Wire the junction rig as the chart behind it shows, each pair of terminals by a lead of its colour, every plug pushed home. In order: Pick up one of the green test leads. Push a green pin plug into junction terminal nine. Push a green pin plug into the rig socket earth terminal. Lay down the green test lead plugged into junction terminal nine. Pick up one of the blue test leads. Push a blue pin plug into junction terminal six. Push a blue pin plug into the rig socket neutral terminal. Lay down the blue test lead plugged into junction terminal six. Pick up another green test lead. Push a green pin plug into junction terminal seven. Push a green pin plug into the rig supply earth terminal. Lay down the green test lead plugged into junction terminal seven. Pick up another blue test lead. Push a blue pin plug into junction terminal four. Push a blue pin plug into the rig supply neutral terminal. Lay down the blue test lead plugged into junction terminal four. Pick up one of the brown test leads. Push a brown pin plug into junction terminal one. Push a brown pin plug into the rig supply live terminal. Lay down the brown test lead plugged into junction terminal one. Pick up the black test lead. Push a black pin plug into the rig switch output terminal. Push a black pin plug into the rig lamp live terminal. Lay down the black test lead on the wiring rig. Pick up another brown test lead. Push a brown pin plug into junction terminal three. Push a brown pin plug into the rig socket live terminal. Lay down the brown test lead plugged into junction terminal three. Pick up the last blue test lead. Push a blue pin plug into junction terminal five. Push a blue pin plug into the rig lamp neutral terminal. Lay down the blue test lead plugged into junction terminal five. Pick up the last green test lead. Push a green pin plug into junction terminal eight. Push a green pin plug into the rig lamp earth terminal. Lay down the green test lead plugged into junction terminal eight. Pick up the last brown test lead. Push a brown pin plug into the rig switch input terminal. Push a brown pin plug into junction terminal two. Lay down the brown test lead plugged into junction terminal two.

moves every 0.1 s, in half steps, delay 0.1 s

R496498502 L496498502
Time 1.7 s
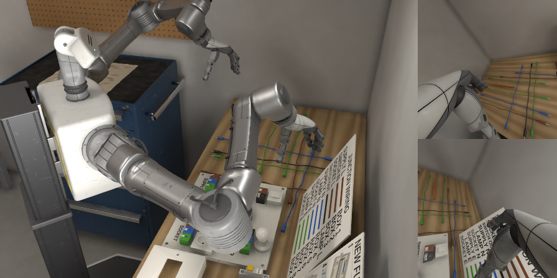C533 R562669490500600500588500547104t509490633i525612635m507613635r489613631e506644399 L513653588500600500412500453104t509510633i525388635m506387635r489387631e440617646

R496494502 L496496502
R497484499e503492503 L496486502e502490499
R497472499e503476503 L497472499e502476499
R496458500e503466503 L496458500e502464499
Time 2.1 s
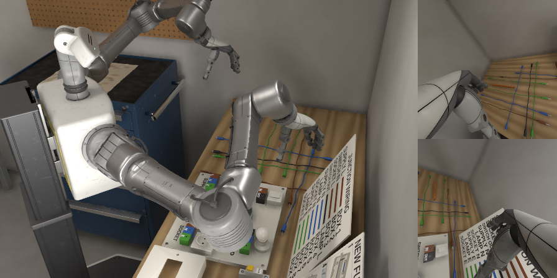C533 R562666490500600500588500547104t509490633i525612635m507613635r489613631e506642399 L513650588500600500412500453104t509510633i525388635m506387635r489387631e440614646

R496448502e507464506 L496450500e502458499
R496448502e507462506 L496448502e502456499
R498452501e506460504 L498452501e502458499
R497458499e503462503 L498460501e502462499
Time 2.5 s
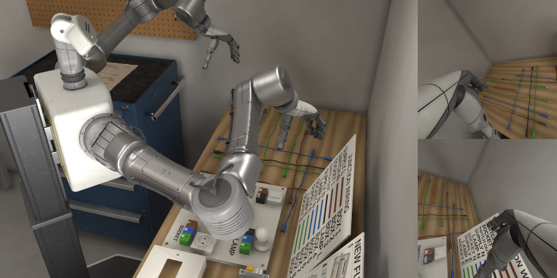C533 R562656490500600500588500547104t509490633i525612635m507613635r489613631e506633400 L513640588500600500412500453104t509510633i525388635m506387635r489387631e440605646

R497456499e504464505 L496458502e502464499
R496458500e506468504 L496460502e503464501
R496456502e506464504 L496458500e503462501
R496458502e503462503 L496458500e503460501
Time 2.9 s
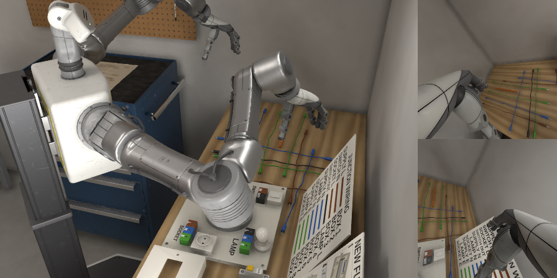C533 R562647490500600500588500547104t509490633i525612635m507613635r489613631e506624400 L513632588500600500412500453104t509510633i525388635m506387635r489387631e440597646

R496454502e503460503 L496454502e502458499
R496454500e504462505 L496454502e502460499
R496458500e504464505 L496458502e502462499
R496460500e505466502 L496462500e502464499
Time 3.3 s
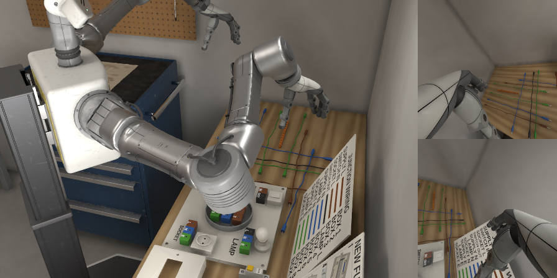C533 R562638490500600500588500547104t509490633i525612635m507613635r489613631e506615399 L513623588500600500412500453104t509510633i525388635m506387635r489387631e440588646

R496460502e506466504 L496460502e503464501
R496460502e506464504 L496460502e503462501
R496466502e503464501 L496466502e503464501
R497476499e503476501 L496478500e503476501
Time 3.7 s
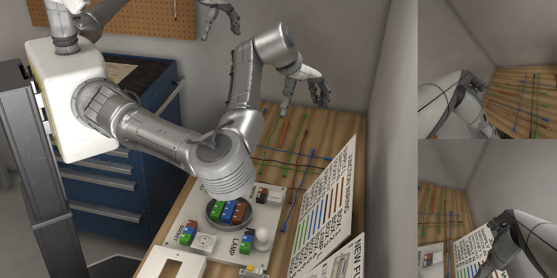C533 R562631490500600500588500547104t509490633i525612635m507613635r489613631e506607399 L513615588500600500412500453104t509510633i525388635m506387635r489387631e440580646

hold
L498498501
hold
R496496502
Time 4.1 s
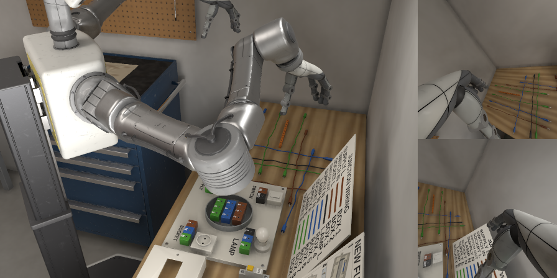C533 R562630490500600500588500547104t509490633i525612635m507613635r489613631e506606399 L513614588500600500412500453104t509510633i525388635m506387635r489387631e440579646

hold
B500500499
B499502493
B497504483
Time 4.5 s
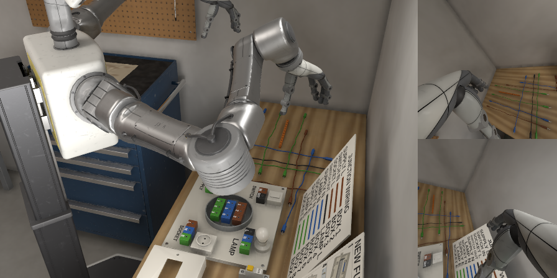C533 R561630489500600500588500547104t509490633i525612635m507613635r489613631e505606399 L513614588500600500412500453104t509510633i525388635m506387635r489387631e441578646

B494507471
B492510460
B491513451
L494496501 B490515442
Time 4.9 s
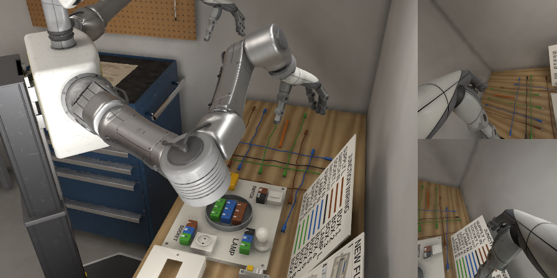C533 R554630473500600500593500537104t509490633i525612635m507613635r489613631e487605389 L516614576500600500407500463104t509510633i525388635m506387635r489387631e451578643

B488516434
B487518427
B487520423
B486521420
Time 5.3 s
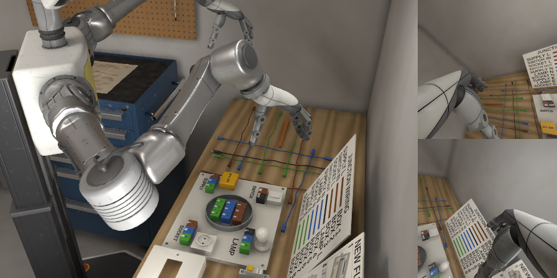C533 R535630446500600500598500517104t509490633i525612635m507613635r489613631e453606377 L519614555500600500402500483104t509510633i525388635m506387635r489387631e468578633

B486521417
B486521416
B486521418
B486520422
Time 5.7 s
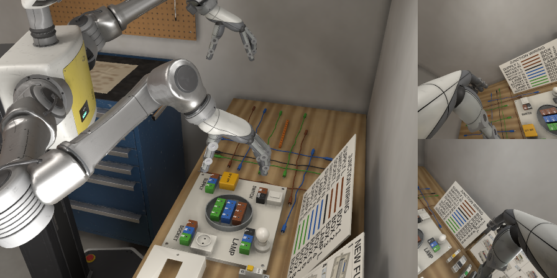C533 R506630420500600500600500494104t509490633i525612635m507613635r489613631e410606373 L517614529500600500400500506104t509510633i525388635m506387635r489387631e486578617

B487518426
B488517433
B489515440
B491513448
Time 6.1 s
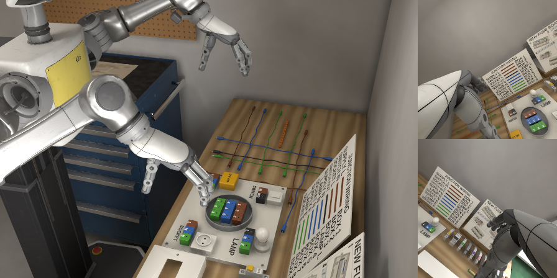C533 R478630404500600500597500474104t509490633i525612635m507613635r489613631e375606377 L510614509500600500403500526104t509510633i525388635m506387635r489387631e497578601

B493510458
B494508469
B496505479
hold
